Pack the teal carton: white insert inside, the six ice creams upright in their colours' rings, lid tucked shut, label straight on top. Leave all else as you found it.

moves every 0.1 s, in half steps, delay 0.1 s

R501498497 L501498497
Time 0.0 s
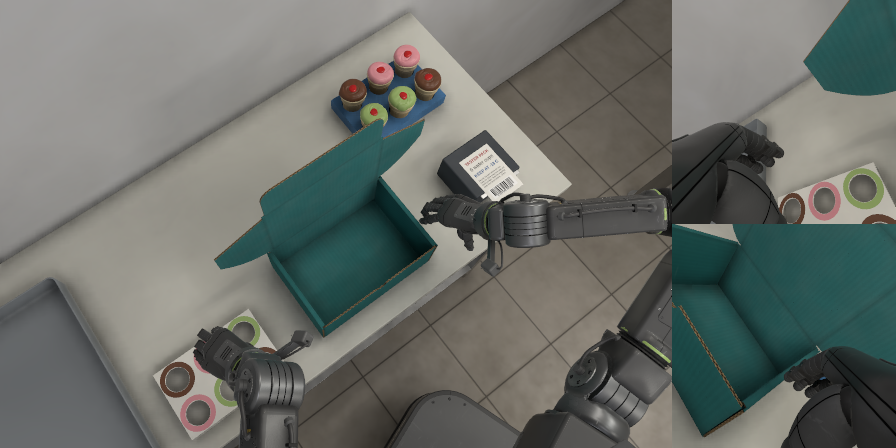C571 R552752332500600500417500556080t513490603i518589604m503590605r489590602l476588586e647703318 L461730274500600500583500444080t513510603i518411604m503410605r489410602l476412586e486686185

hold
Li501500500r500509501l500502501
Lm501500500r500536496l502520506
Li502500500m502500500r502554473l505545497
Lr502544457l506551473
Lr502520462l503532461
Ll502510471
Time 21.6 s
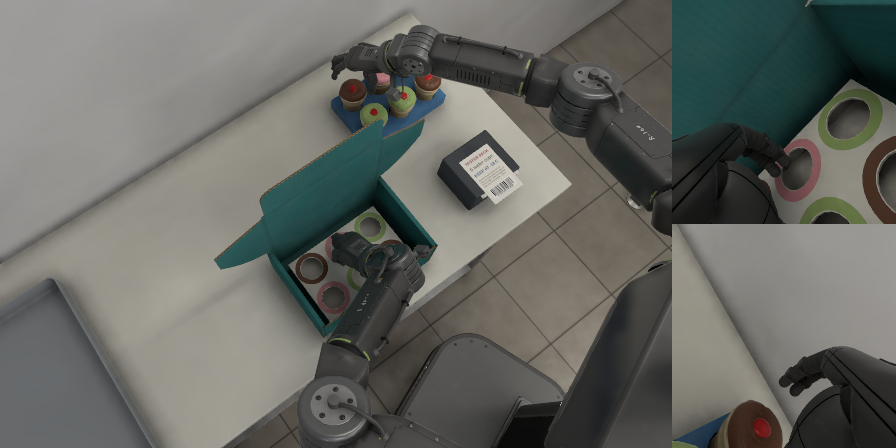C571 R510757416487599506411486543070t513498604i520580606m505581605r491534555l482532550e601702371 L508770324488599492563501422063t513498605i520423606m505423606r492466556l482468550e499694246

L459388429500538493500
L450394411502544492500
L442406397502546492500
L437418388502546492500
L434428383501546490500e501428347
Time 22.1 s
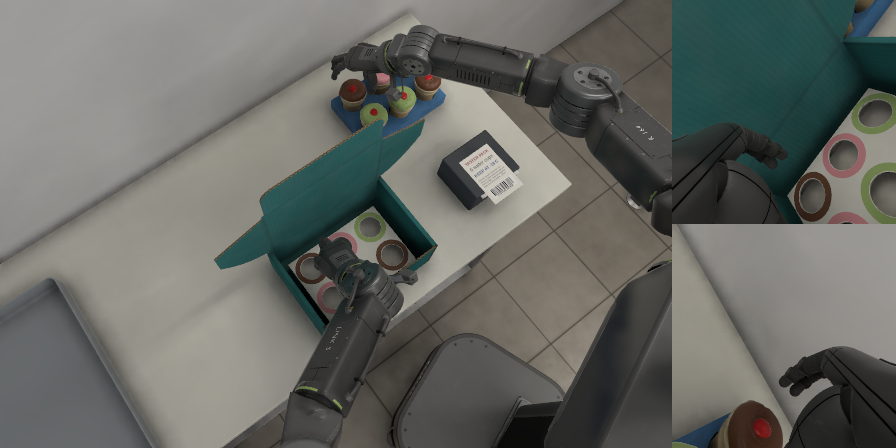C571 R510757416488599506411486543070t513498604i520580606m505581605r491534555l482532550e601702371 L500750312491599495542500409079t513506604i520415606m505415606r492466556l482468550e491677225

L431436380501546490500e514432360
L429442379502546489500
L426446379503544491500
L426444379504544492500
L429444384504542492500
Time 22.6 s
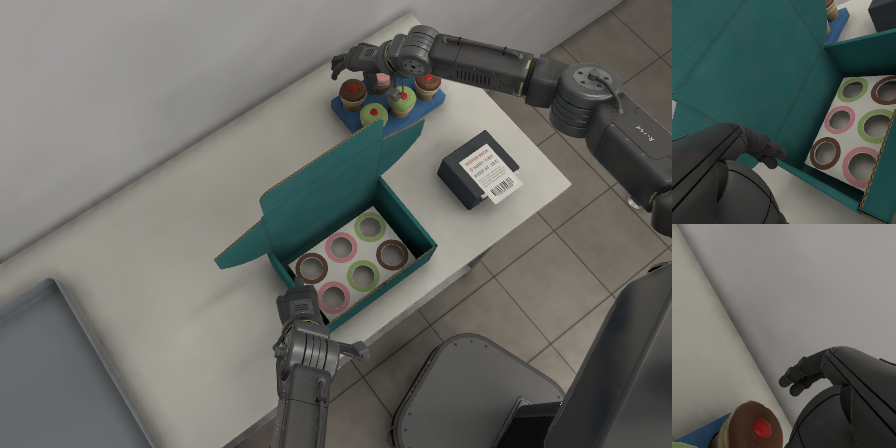C571 R510757416487599506411486543070t513498604i520580606m505581605r491534555l482532550e601702371 L487737288496600497512498401079t513507604i520415606m505415606r492466556l482468550e493665197

L438446397504534492500
L451454417503524493500
L470468445
hold
L495494489
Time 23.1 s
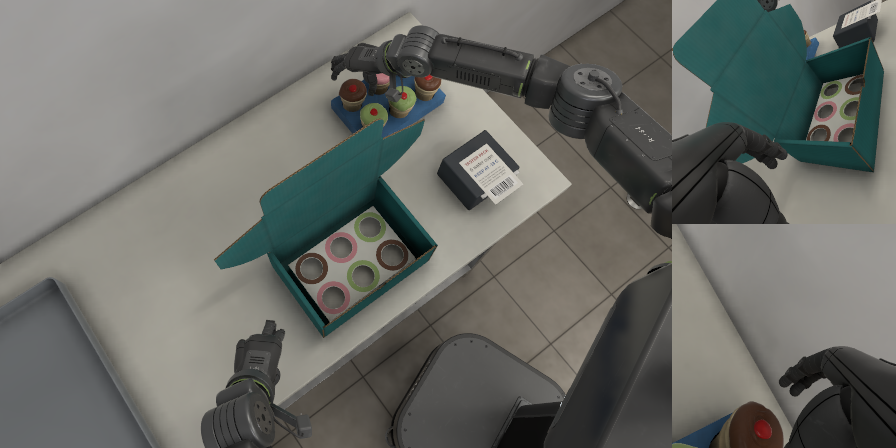C571 R509757416488599506411486543070t513498604i520580606m505581605r491534555l482532550e601702371 L475728270500600500491500400079t513507604i520415606m505415606r492466556l482468550e499668180

hold
hold
hold
R503518498
R503536501
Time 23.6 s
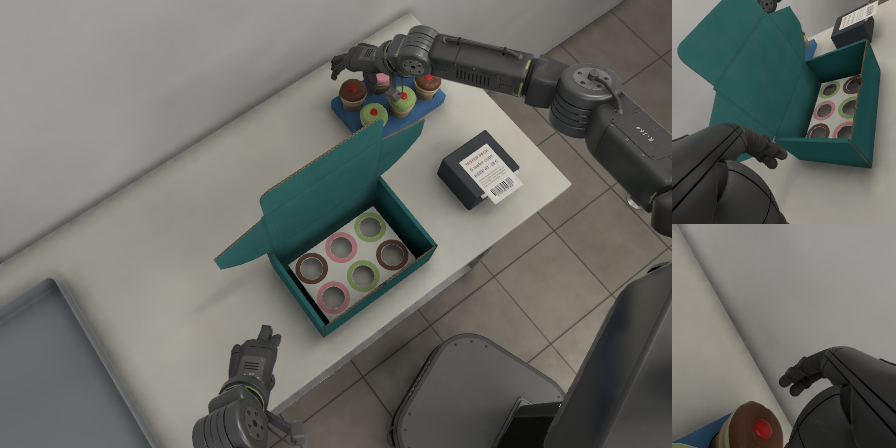C571 R509757416488599506411486543070t513498604i520580606m505581605r491534555l482532550e601702371 L474727268501600500490500400079t513507604i520415606m505415606r492466556l482468550e500669179

R503552501
R503554501
R503540498
hold
L503498498
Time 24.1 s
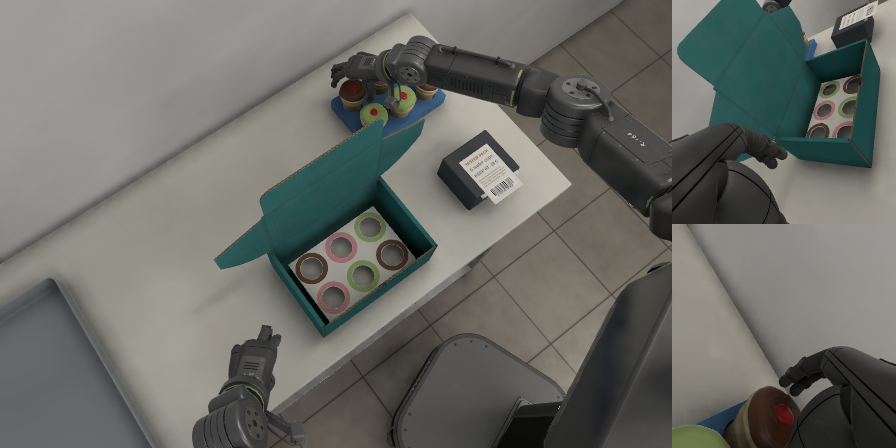C571 R509766417488599506411486543070t513498604i520580606m505581605r491534555l482532550e598706368 L474727268501600500490500400079t513507604i520415606m505415606r492466556l482468550e500669179

Rt500503500i500498500m500497500
Rt500509500i500493500m500492500
Rt500512500i500489500m500488500
Rt500505500i500490500m500493500
Rt500505500i500497500m500495500
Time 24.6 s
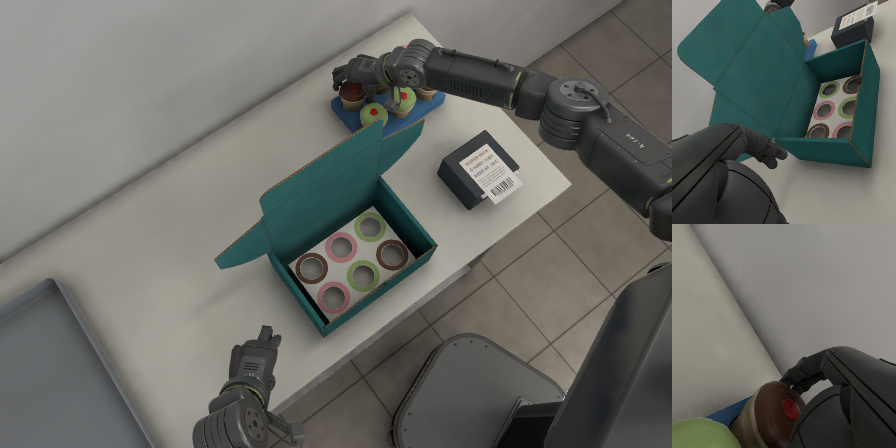C571 R510767416488599506411486543055t513506604i520574606m505573605r491534555l482532550e598706367 L474727268501600500490500400079t513507604i520415606m505415606r492466556l482468550e500669179

Ri500502500m500499500
R503494498t500508500i500501500m500499500r500500498l500500498
R503470498t500507500i500499500
R503444498i500497500m500496499r500500497
R508418497l501500498e527460525
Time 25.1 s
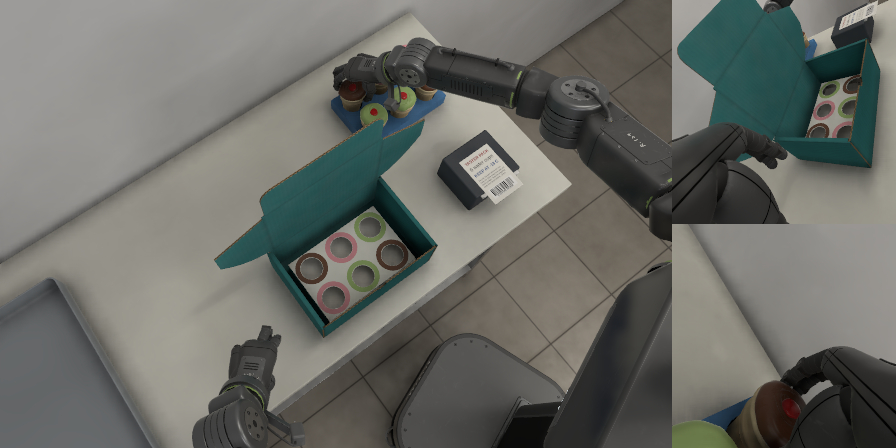C571 R510765417488599506411486543052t513508605i520573606m505573606r491534554l482533548e598706368 L474727268501600500490500400079t513507604i520415606m505415606r492466556l482468550e500669179

R514402496r500500498
R527388489500498500500r500500498l501501498
R541380482
R561378473
R578380465500498500500r500501499l500501499
